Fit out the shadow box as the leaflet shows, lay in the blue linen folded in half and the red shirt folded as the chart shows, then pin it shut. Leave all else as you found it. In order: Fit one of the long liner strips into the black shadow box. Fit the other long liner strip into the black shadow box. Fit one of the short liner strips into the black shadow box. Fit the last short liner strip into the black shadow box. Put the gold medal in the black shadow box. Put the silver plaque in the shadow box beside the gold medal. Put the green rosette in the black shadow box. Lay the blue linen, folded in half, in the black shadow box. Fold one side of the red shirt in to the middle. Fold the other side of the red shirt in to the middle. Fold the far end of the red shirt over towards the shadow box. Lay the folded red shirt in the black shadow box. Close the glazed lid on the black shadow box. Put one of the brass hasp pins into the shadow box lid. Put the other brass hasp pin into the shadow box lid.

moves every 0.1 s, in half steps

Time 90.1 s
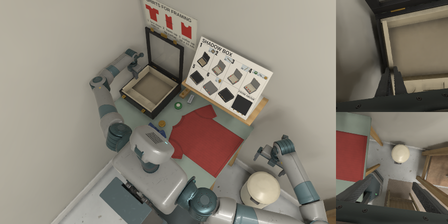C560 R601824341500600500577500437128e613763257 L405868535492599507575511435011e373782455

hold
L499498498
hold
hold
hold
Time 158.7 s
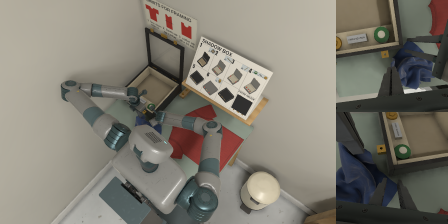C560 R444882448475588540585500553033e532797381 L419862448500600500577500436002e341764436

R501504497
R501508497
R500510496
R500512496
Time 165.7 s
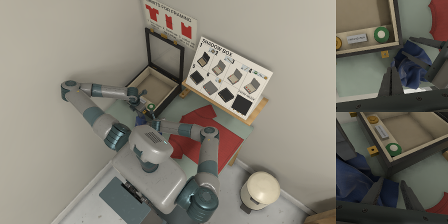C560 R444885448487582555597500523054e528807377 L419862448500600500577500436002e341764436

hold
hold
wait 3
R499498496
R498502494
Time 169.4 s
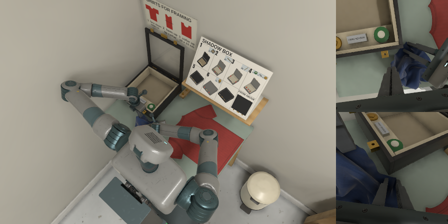C560 R443889447487581557597500523017e527810375 L419862447500600500577500436002e341764436

hold
R501502497498500501494
hold
R501502497500500500496
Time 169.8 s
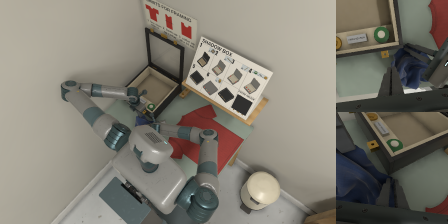C560 R443889447486581557597500523006e527810375 L419862447500600500577500436002e341764436

hold
R501502497499502498495
hold
R501504497
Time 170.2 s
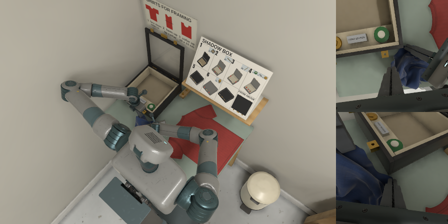C560 R443889447487581557597500522002e526810375 L419862447500600500577500436002e341764436

hold
R501502497
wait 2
R507478489498500501500 L502484499502496499500
R510454481 L502470499503494497500
R515432477498502501500 L503460501505492496500
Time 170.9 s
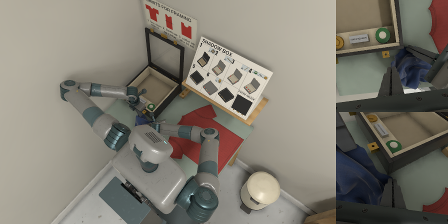C560 R444885445487582556598500522002e529809376 L419859448501600501578500438002e341763436

R514426475 L503458501505492496500
R514426475497502499500 L503458503505492496500
R513426478497502499500 L502458506503492497500
R514426482496504500500e519464512 L504458505504494499500
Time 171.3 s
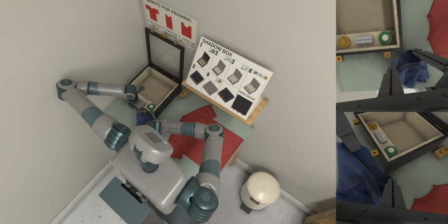C560 R447872441488583555598500521002e534802378 L420852449503600504581500442002e339758434

R513424484496504500500e518462513 L504458505504494499500
R513426484496502500500e513464512 L504460505506494498500
R512424487495502498500 L504460505505492496500
R512424487495502498500 L504458505505492496500
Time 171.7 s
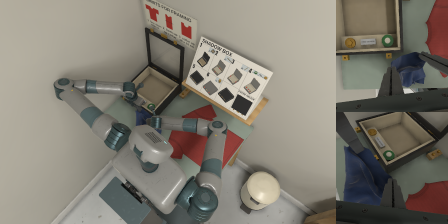C560 R449859439489584553598500519002e537795380 L421846450504600507583500445002e338754433

R514424486495504498500 L504458505505492496500
R514424486496504500500 L505460507506494498500
R514426486494504500500 L505460507506494498500
R515426488 L505458507506494498500
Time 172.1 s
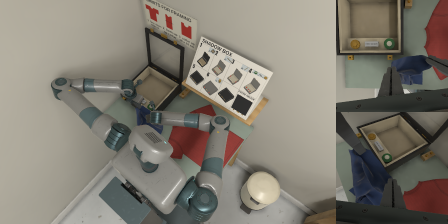C560 R451846437490586550598501517002e540786382 L421839452506599510586500448002e337751431

R512426487495502498500e506458511 L504458505504492499500
R512424487495502498500e504460509 L504458505505492496500
R512428487495502498500 L504460505
R509448490496502500500 L503472503504496499500
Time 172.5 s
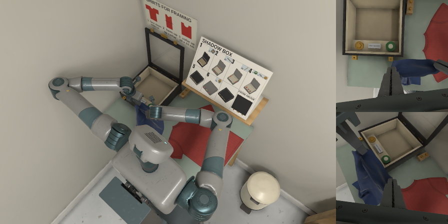C560 R453833436492588548599500517002e541779384 L422832453507599513587500451002e335748430

L502486499
hold
hold
hold
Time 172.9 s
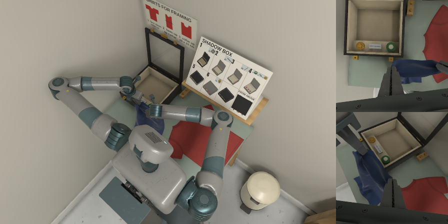C560 R454832435492588547599501516002e542777384 L422831454507599513588500452002e336748430

hold
hold
L500496496
hold
L500496496
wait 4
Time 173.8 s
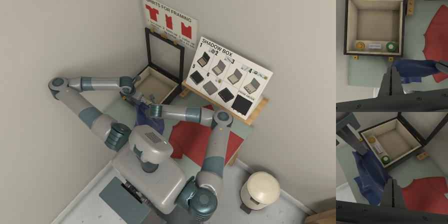C560 R454832435492588547599501516002e542777384 L422831453507599513588500452002e335748430

R503472497500502500500 L499472498
R505444496 L500444500502500499500
R507422495499502498500 L498424501
R508418493497502499500 L497420499
